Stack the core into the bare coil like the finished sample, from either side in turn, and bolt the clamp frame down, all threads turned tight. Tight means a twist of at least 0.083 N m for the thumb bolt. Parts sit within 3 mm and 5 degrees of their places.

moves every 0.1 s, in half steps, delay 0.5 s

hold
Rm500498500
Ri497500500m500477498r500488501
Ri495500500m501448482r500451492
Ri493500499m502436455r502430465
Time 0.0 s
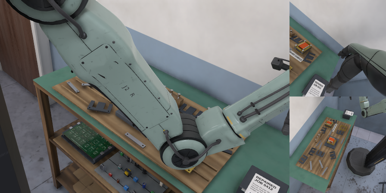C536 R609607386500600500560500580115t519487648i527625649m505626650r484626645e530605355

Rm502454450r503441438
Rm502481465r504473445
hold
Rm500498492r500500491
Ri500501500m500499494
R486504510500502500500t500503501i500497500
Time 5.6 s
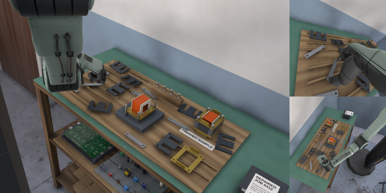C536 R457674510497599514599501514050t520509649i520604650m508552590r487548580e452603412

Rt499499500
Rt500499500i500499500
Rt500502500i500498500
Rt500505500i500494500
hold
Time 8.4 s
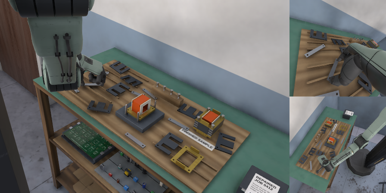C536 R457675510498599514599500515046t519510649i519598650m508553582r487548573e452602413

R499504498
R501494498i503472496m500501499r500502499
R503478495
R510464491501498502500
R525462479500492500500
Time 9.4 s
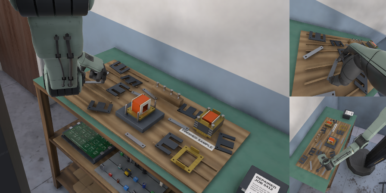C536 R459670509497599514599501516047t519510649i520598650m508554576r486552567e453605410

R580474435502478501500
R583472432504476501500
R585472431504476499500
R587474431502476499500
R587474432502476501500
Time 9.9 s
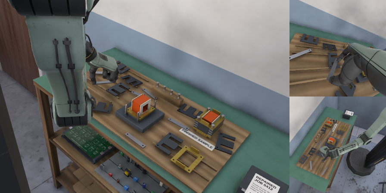C536 R472662498495599515596501529047t519510649i520598650m508554576r486552567e462616392

R583480434502478501500
R580488437502478501500
R577496440502478501500
R573504441502480499500
R568512444502482499500
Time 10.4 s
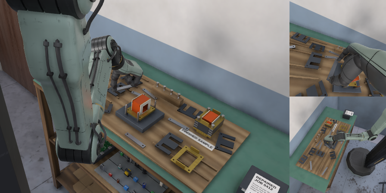C536 R497654477489598516585501553047t519510649i520598650m508554576r486552567e470623368

R556532456502484499500
R545552467502488499500
R526552480500494500500
R508540492
R499524498
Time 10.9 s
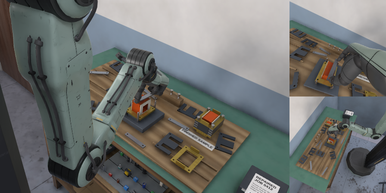C536 R518652459484597516572500570047t519510649i520598650m508554576r486552567e471624354

hold
hold
hold
R495506505
R490512509
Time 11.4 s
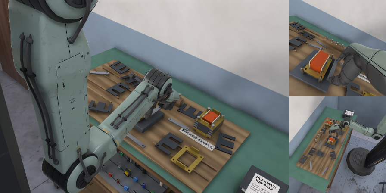C536 R526664452482597515566500575047t519510649i520598650m508554576r486552567e469625351

R487514512
R485510512
R487506512
R489504511
R492502508
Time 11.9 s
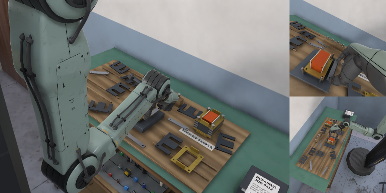C536 R525665453482597516566500575047t519510649i520598650m508554576r486552567e468625350

hold
R497504505t502529497i504473496
hold
Rt502528497i504474496
hold
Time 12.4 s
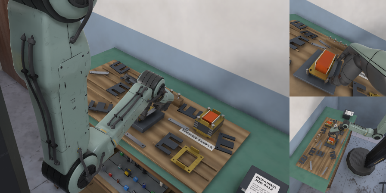C536 R522667456483597515567500575047t519510649i518598650m508554576r486552567e469625350

Rt502527497i503475496
Rt502520499i503483499m500499503r500499503
R499506502t501506500i502498500m500498509r500497508
R499506502t500496500i502509500m500499508r500499508
Rt500495500i501511500m500499509r500498508
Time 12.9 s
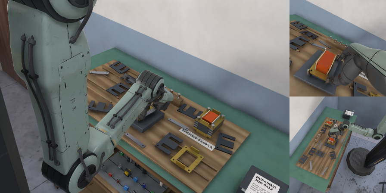C536 R522667456483597516567500575047t520510649i518597650m508554576r486552567e469625350

Rt499494500i500512500m500500506r500499505
Rt500495500i500508500
Rt501495500i500501500
R498502499i500498500r500500501
R498500499
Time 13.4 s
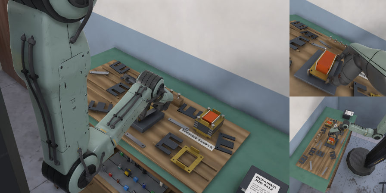C536 R522667457483597516566500575049t520509649i520601650m508553584r487550575e469625350

R499498498499500498500
R499496498496500495500t501502500i500498500
R500492500491500490500t500507500i500494500m500500498r500500497
R504492501488500485500t501512500i501490500m500500496r500500496
R518498499488500487500t500499500i500502500m500500501r500500501
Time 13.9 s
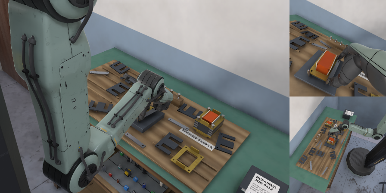C536 R522667457482597515566500575058t519504649i520609650m508553589r487549580e469625351

R534504501492500492500
R543510513
R542518526
R532516535
R518512536
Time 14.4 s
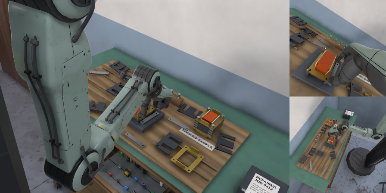C536 R523666456491599508566500575046t520511649i520601650m508553587r487549577e470625352

R503506526
R492500517
R491500511
R492500508
R493500506
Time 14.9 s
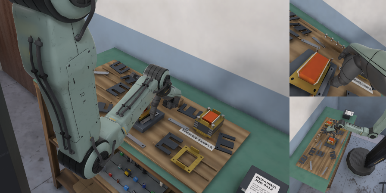C536 R533669462493600505566501575056t519505649i520608650m508553590r487549580e475624360

hold
hold
R498498501
hold
hold
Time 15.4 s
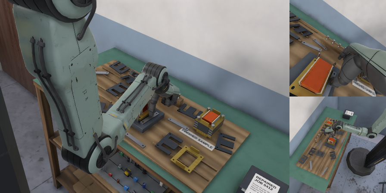C536 R531670466493600506566500575056t519505649i520608650m508553590r487549580e476624363

R504488493t501501500i500499500
R508472483t501500500i500499500
R495452468502504501500t500507500i500493500m500500499r500500498
R479442454503506503500t501516500i501485500m500499496r500500496
R467464447504506505500t500501500i500499500m500499500r500499500
R461498450504506505500t500496500m500500501r500500502
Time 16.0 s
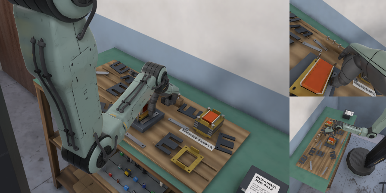C536 R531670467493600506566500575057t519505649i520608650m508553590r487549580e476624363

R473524468501504504500r500500502
R489532489
R498524499
R500508500
hold
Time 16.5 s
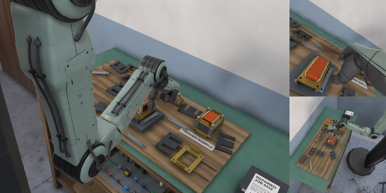C536 R528659457492599509569499573040t520515649i520597650m508552587r487548578e472624356

hold
R500518500502500499500
R501536502504500499500
R501538502503498497500
R500532500
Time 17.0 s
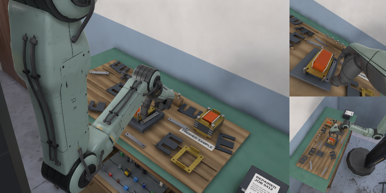C536 R524664453490599510570500571051t520508649i520604650m508552589r487548580e468625350

R500522500
R499518498t500501500
hold
hold
Rt499503500i500499500
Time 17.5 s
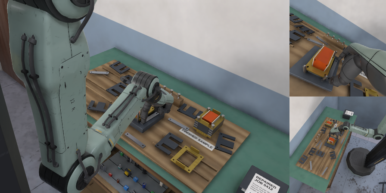C536 R524670453491599511569498572052t520508649i520604650m508552589r487548580e468624348

R498518499t499506500i500495500
Ri500501500
Rt500506501i500501500
Rt500507501
hold
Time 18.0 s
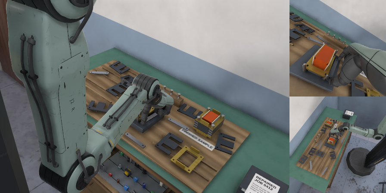C536 R524671453491599511569499572052t520507648i520604650m508552589r487548580e468624349

Rt500505500
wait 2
Rt500506500
hold
Rt500507501
R500516500
hold
Rt500506500
Rt500505500
hold
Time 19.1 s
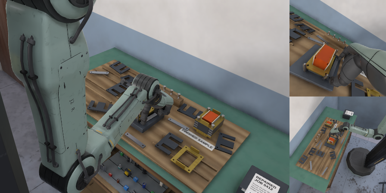C536 R524671453490599511569499572051t520509648i519605650m508552589r487548580e468624349

Rt500506500
hold
hold
Rt500507501
hold
hold
Rt500506500
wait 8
Rt500503501i500499500
Rt500513500i501488500m500500498r500500498
Rt501524498i502478499m500500496r500500496
Rt501533496i502471497
Rt501532496i502475497m500500496r500500496
Rm500500496r500500497
Rt502532496m500500496r500500497
Rm500500496r500501497
hold
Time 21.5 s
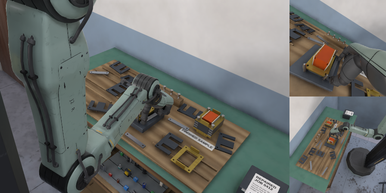C536 R524671453490599511569499572048t520510648i520600650m508552588r487549578e468624349

Rm500500496r500501497
R500516500
R500512500m500501497r500501497
R500506500
R500498500
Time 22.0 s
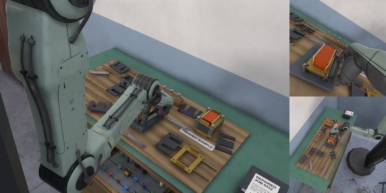C536 R524671453491599511569498572046t519511649i520599650m508552581r487549572e468624349

R500480500m500501499r500501499
R500460500
R501440498502498501500
R505434496504496507500
R509464495505494511500
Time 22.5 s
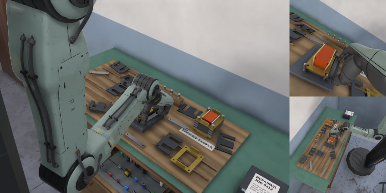C536 R524671453491599511569499572046t520512649i520599650m508553576r487550568e468625349

R511502495505494511500
R508524498505496509500
R504530499
R501520498
hold
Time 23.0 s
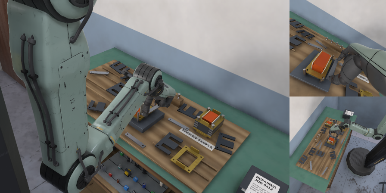C536 R524659453489599513568498573045t520513649i519600650m508554575r486551567e468625350

hold
hold
R495506505500496500500
R490512509499494498500
R487512512499496498500
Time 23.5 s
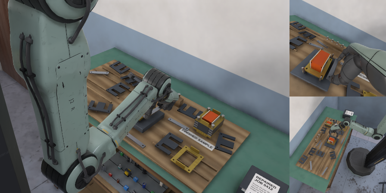C536 R526663452482597515566500575045t520513649i519600650m508554575r486551567e468625350

R485510512
R485506512500498500500
R488504509
R493502506
R497504503t499488502i498510502m500498514r500497512
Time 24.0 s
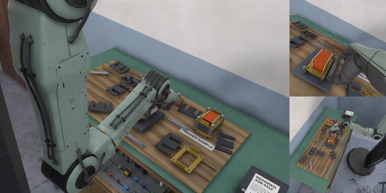C536 R524665453483597515564500577045t520513649i519600650m508554575r486551567e468625350

Rt498478504i497519503
Rt498480503r500498510
Ri499509500
R500500500t500497500i500505500
Ri500504500
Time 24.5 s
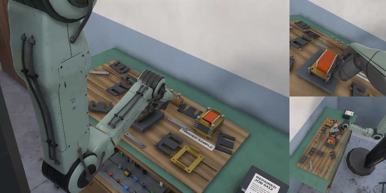C536 R521666456483597514563500578004t521541645i522575647m508554576r487551568e469625350

hold
hold
R502496499t500496500i500505500
R504488499t500493500i500509499
R508470498500498500500t500491500i500508500
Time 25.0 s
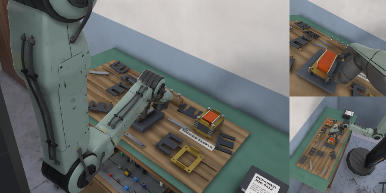C536 R521666456483597514563500578036t519518649i519595650m508552589r487548580e469625350

R512454497500494500500t500493500i500504500
R524454504498480499500
R537466513496462495500i500499500
R548480522496450495500
R552494525496444495500
R557498526498440492500
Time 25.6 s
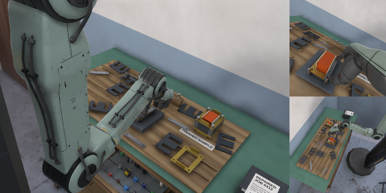C536 R522663456483597514563500578047t519512649i519604650m508552589r487548580e469625351

R557498526498436492500
R557500526500434492500
R557500526502436491500
R555500526502440491500
R550500524502444493500
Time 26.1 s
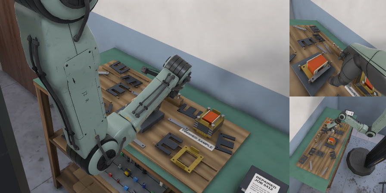C536 R532655459483598506530500595051t519508649i519605650m508552589r487548580e481623365

R547500520502446493500
R545500519504450493500
R538500517505456495500
R535500515503460495500
R533500514503464495500
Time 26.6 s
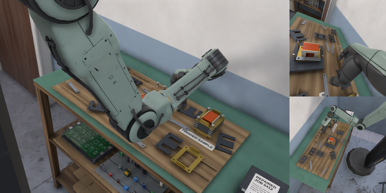C536 R548656466491600497469500595051t519508649i519604650m508552589r487548580e505613383

R526500512503470497500
R519500507501478498500
hold
R502500501
R500500500
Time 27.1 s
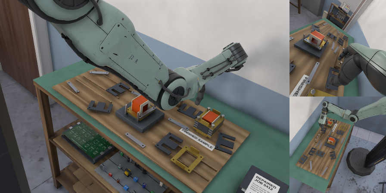C536 R559656470496600497432500573051t519508649i519604650m508552589r487548580e523596398

hold
R500502500
R500514500e500516500
R500530500e500534500
R500542500e500542500
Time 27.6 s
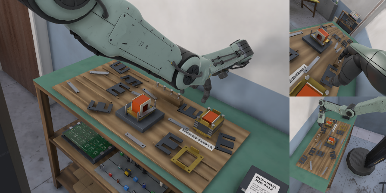C536 R565656473499600498418500558051t519508649i519604650m508552589r487548580e530586404

R501546502e500540500
R500540500e500540500
R500526500e499536498
R500510500
hold
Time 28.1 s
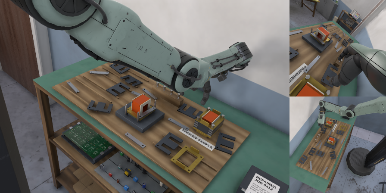C536 R565660472499600498419500558051t519508649i519604650m508552589r487548580e529590404

hold
hold
hold
R498514501
R498526499500498500500
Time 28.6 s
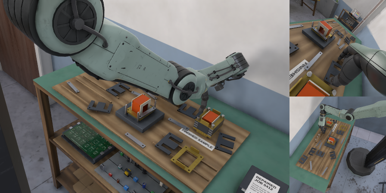C536 R565669473499600498419500558051t519508649i519604650m508552589r487548580e529599404

R498532499
R500532500
R499526498
R500518500
R500512500
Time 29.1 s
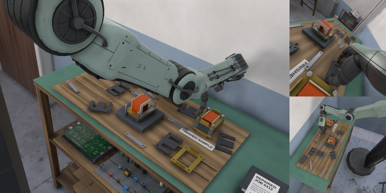C536 R564671473499600498419500558051t519508649i519604650m508552589r487548580e530598404

R500508500
R500510500
hold
hold
Rt499504500i500496500
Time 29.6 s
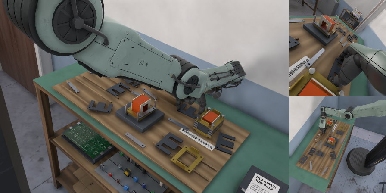C536 R564677473499600498418500557052t520508649i519604650m508552589r487548580e531595406

Rt500507500i500494500
Rt500505500
Rt500505500i500494500
Rt499505500i500494500
hold
Rt499505500i500499500
Rt500505500
Rt500501500
Rt500510500i501488500m500500499r500500499
Rt501521498i502477499m500500496r500500496
Rt502530496i504468496
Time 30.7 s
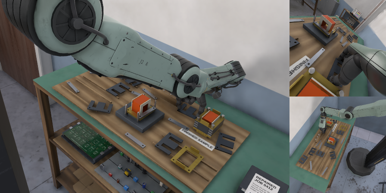C536 R565677473499600499418500557046t519512649i519602649m508552589r487548580e532594406

Rm500500496r500500496
Rm500500496r500500497
Rm500500496r500500497
Rm500500496r500501497
Rm500500496r500501497
R499508496
R499506496m500500497r500501497
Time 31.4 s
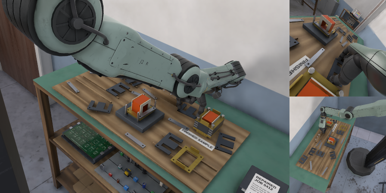C536 R565677473499600499418500557046t520512649i520601650m508552585r487548575e532594406

R497500497
R497494497m500501498r500501498
R499480498
R500462500m500501499r500502499
R496448501500502500500
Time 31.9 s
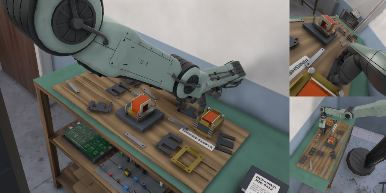C536 R565677473499600499418500558046t520512649i520601650m508552579r487549571e532595406

R490436501500506500500
R484432502500510500500
R471450502500518500500
R459468503498528501500
R452476505499532502500
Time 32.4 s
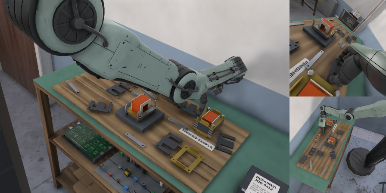C536 R565673473499600498418500557046t520512649i521600650m508554576r487551568e530598405

R446480507499536502500
R439484504499542502500
R433486504501544502500
R427486506501548502500
R419484508501554502500
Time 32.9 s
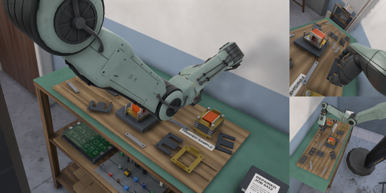C536 R557657473499600498430501571047t520512649i521600650m508554576r487552568e521609399

R417486508501556502500
R415490507501558504500
R415494507501558504500
R417496506501556502500
R419498506501554502500
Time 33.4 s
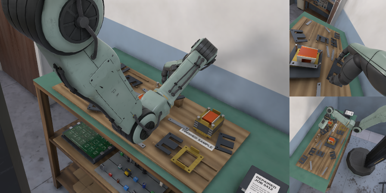C536 R538653475497600498467500594047t520512649i521600650m508554576r487552568e504623389

R421502505501554502500
R421506507501554502500
R425516506502550501500
R439538504502540501500
R455554504501530502500
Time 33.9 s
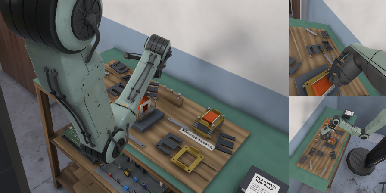C536 R517651477495600501517500599047t520512649i521600650m508554576r487552568e484632378

R478550502
R494536502500504500500
R500518500
hold
hold
